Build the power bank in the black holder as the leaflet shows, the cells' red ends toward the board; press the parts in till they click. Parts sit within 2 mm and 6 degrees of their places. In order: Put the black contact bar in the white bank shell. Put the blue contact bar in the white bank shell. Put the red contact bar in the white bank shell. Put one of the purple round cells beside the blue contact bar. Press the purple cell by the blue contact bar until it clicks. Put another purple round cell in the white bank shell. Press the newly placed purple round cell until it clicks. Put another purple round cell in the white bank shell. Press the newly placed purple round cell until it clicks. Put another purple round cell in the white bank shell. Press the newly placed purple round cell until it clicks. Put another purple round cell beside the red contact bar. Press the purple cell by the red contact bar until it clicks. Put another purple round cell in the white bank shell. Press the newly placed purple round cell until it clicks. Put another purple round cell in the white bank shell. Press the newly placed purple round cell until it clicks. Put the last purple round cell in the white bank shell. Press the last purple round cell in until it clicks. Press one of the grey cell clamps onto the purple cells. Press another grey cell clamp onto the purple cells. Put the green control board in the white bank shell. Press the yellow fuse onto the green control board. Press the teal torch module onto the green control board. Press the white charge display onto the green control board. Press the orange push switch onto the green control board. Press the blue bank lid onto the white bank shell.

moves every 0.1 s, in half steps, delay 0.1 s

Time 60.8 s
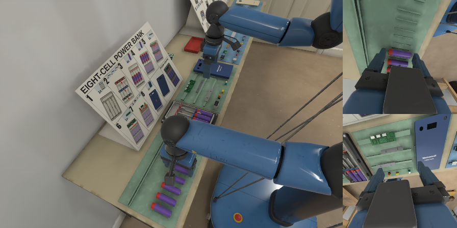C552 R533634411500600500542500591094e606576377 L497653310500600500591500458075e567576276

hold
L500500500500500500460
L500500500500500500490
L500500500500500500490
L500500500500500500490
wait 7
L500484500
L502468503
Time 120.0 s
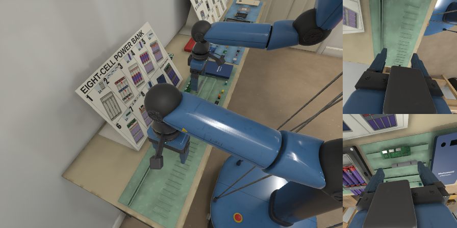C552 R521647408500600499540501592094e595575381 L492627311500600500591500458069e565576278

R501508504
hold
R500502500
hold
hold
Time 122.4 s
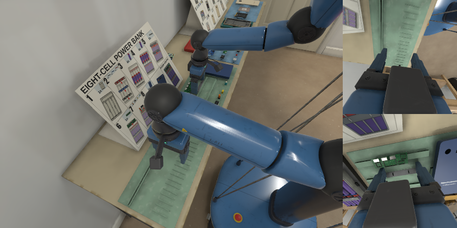C552 R521656410500600500541500591083e592574382 L492627311500600500591500458069e565576278

R500500500500500500490
hold
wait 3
R502486499
R500470497
R493466485502500503500
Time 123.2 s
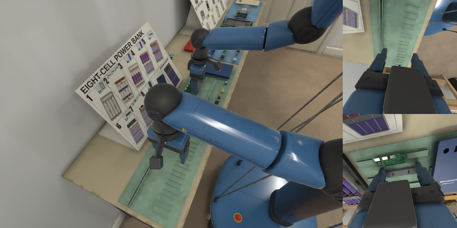C552 R521654410500600500541500591083e592574382 L492627311500600500591500458069e565576278

R484470470505500509500
R476470453506500513500
R467470439506500518500
R458480424510500523500
R451492412512500529500
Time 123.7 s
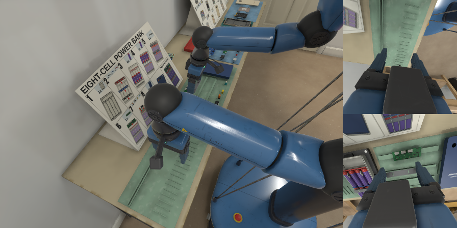C552 R514646398488599506542500591083e598575378 L492627311500600500591500458069e565576278

R450496404512500529500
R450496407512500529500
R457500419510500525500
R465502436506500521500
R473504453504500515500
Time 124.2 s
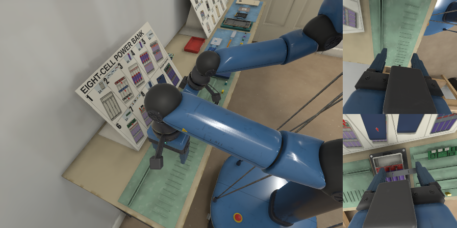C552 R501645374465592517542499591083e600576374 L492627311500600500591500458069e565576278

R481504466503500510500
R491506482502500506500
R498506494
hold
hold
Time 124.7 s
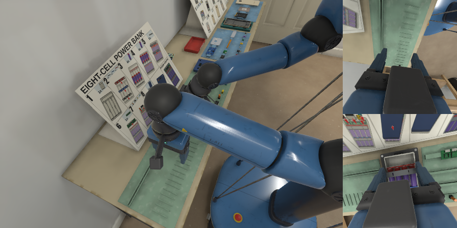C552 R498646368459589519542500591083e598575373 L492627311500600500591500458069e565576278

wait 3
R500502500501500502500
R498504501
R501506502
R501506502
R500508500
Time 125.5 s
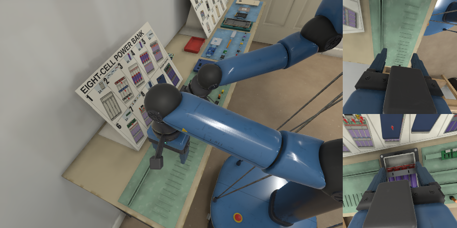C552 R498647368458589520542500591083e598575373 L492627311500600500591500458069e565576278

R500506500
R502504499500500500500
hold
hold
hold
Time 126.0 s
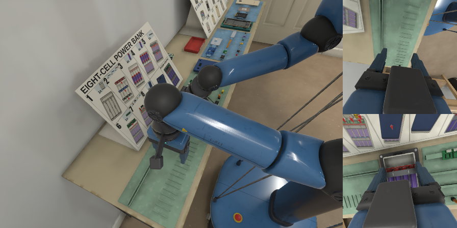C552 R498648369457588520542500591083e598575373 L492627311500600500591500457069e565576278

R502500499499500498514
R502500499499500498507
hold
hold
hold
hold
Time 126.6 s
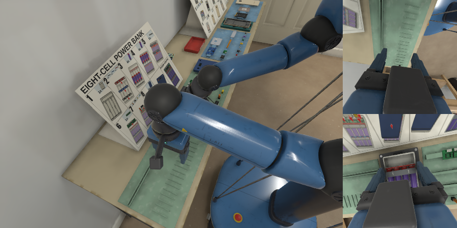C552 R498648368458588520542500591090e598575373 L492627311500600500591500458069e565576278

hold
hold
R500486500
R500474503
R506474513499500496500
R510478528497500490500
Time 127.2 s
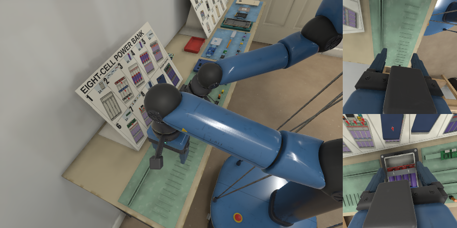C552 R498645369458588519542500591090e599575373 L492627311500600500591500458069e565576278

R512480544493500485500
R515484557491500482472
R519498572490500477500
R523510584489500473500
R525514590488500471500
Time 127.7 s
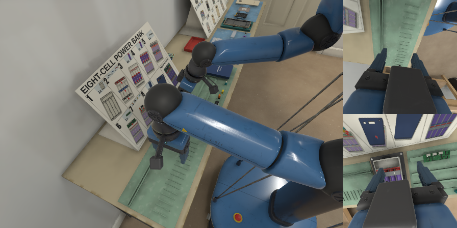C552 R502641382471595513542500591090e598575375 L492627311500600500591500458069e565576278

R524514588488500471500
R521516575490500475500
R517518560491500479500
R512516544495500484500
R509514531497500490500
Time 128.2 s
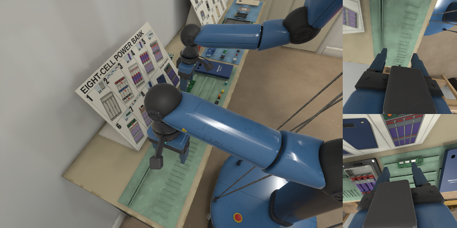C552 R508646404495600502542501591062e587573382 L492627311500600500591500458069e565576278

R505512516
R501510504
hold
hold
hold
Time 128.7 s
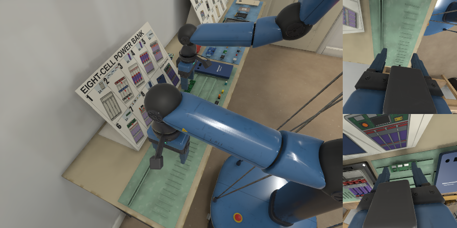C552 R509649408500600500542500591062e583572384 L492627311500600500591500458069e565576278

hold
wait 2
R501510502
R501522502
R500522500
R500514500
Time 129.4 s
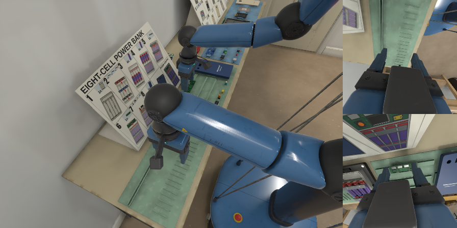C552 R509652408500600500542500591062e583571384 L492627311500600500591500458069e565576278

R500506500
hold
hold
R500500500500500500460
R500500500500500500460
R500498500500500500460
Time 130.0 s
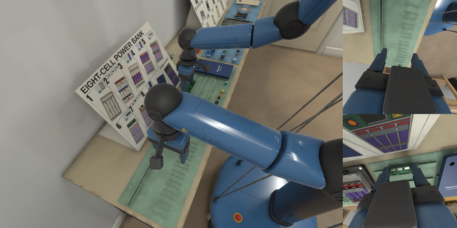C552 R509654408499600500542500591062e582571384 L492627311500600500591500458069e565576278

hold
R502500499500500500460
R500500500500500500490
R500500500500500500490
R500500500500500500490
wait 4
R500486500
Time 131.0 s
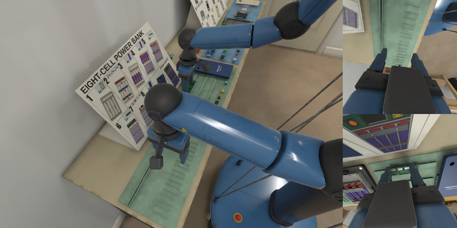C552 R509653408499600500542500591050e582571384 L492627311500600500591500458069e565576278

R500474497
R494470487
R486472473
R479472458
R472474445
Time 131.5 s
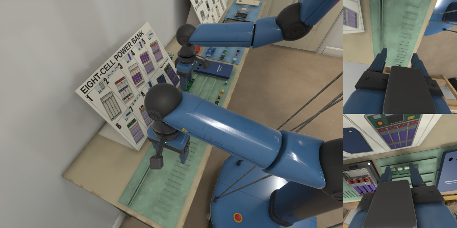C552 R507647404499600500542500591050e583572383 L492627311500600500591500458069e565576278

R463484430
R458494418
R457498414
R459498415
R463502427
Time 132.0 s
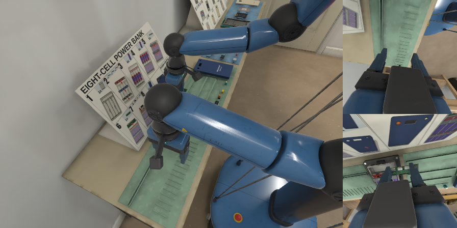C552 R496644383500600501542499591050e576569378 L492627311500600500591500458069e565576278

R470508442
R479510458
R485510468
R492510483
R498508494
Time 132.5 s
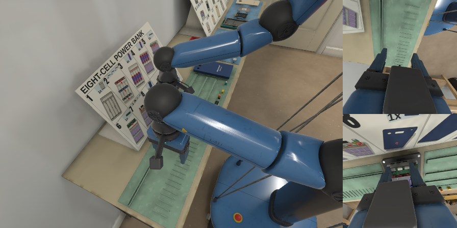C552 R489646370500600500542500591050e567565374 L492627311500600500591500458069e565576278

R501506502
hold
R501498502500502500500
hold
hold
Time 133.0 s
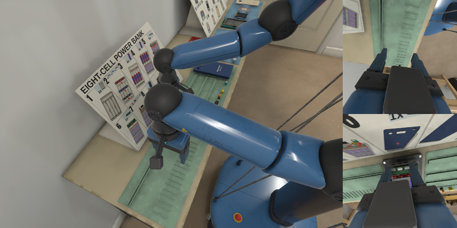C552 R489647370499600500543500590050e566565373 L492627311500600500591500458069e565576278

R500500500
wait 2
R500502500
R500506497500498500500
R500508497
R500510500
R498508501
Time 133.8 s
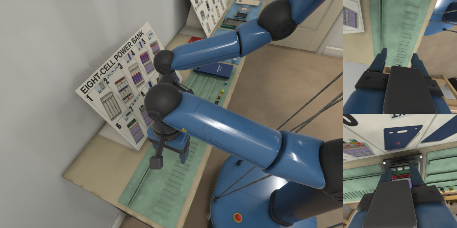C552 R490649370500600500542500591050e565564373 L492627311500600500591500458069e565576278

R500508500
hold
hold
hold
hold
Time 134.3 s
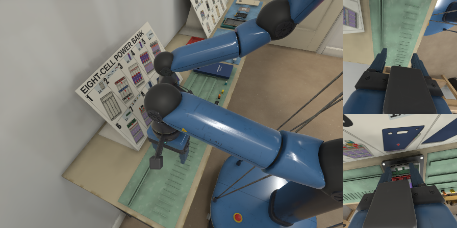C552 R489650370500600500542500591050e565564373 L492627311500600500591500458069e565576278

R500498500500500500514
R500498500500500500506
hold
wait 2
R500500500
hold
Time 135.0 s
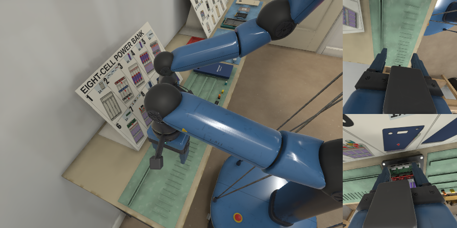C552 R489650370500600500542500591064e565564373 L492627311500600500591500458069e565576278

hold
hold
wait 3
R502490499
R503480500
R513478507
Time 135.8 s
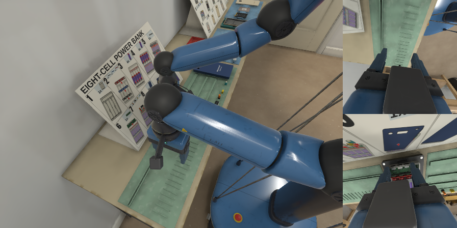C552 R489649370499600500542500591056e565564373 L492627311500600500591500458069e565576278

R530482515
R543484522
R555484528500502500465
R568490535
R581500541
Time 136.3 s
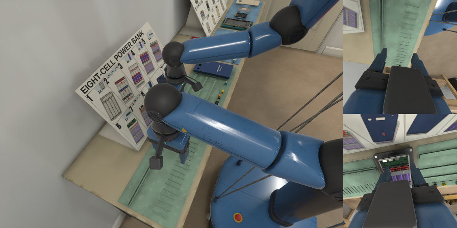C552 R498644374499600500542500591056e577570375 L492627311500600500591500458069e565576278

R586504544
R586504544
R586504544
R586504544502502499500
R585504543
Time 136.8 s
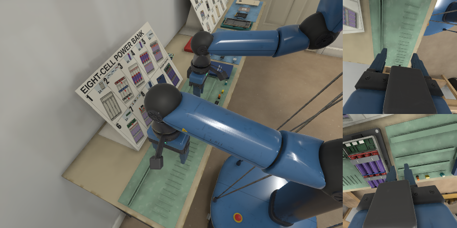C552 R521644386499600500543500590021e600576377 L492627311500600500591500458069e565576278

R583504541
R573508537
R556512529499502498500
R542512521
R530510515
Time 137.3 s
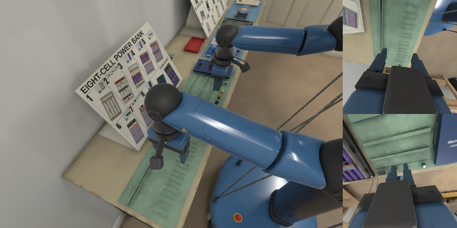C552 R542646396500600500544501590021e617576373 L492627311500600500591500458069e565576278

R516510510
R505510503
hold
hold
hold
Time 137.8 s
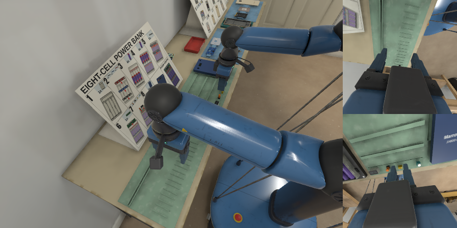C552 R546649398500600500544500590021e620576372 L492627311500600500591500458069e565576278

hold
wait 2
R500512500500502500500
R500522500500504500500
R500520500
R498514501
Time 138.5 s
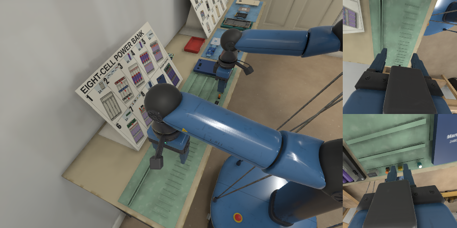C552 R546652398500600500546500589021e619576372 L492627311500600500591500458069e565576278

hold
R500502500
R502500499500500500479
hold
hold
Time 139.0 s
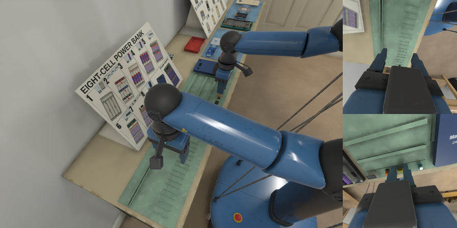C552 R546653399500600500546500589018e619576372 L492627311500600500591500458069e565576278

hold
hold
hold
R500486500
R497470500
R485468494
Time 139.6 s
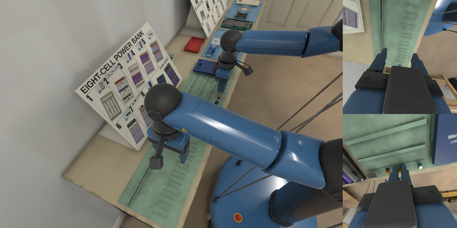C552 R546651399500600500546500589012e619576372 L492627311500600500591500458069e565576278

R472470487
R454470480
R442472475500498500500
R427482469
R415492463500498500500
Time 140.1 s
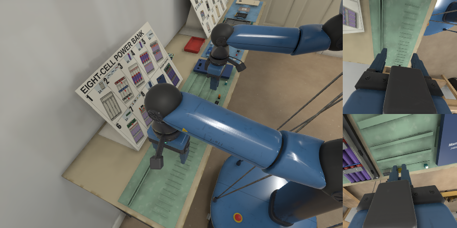C552 R534643394500600500545500589012e613576375 L492627311500600500591500458069e565576278

R408496461
R409498459498498501500
R411498461498498501500
R412498463498498501500
R426502467
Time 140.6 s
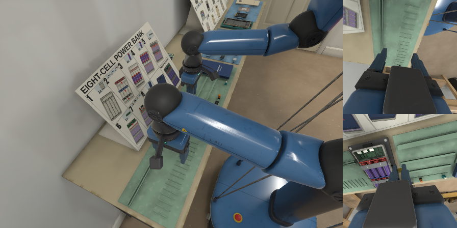C552 R509643383500600500544500590012e591574377 L492627311500600500591500458069e565576278

R438506473500498500500
R454512480
R469514486
R485516491
R496516498
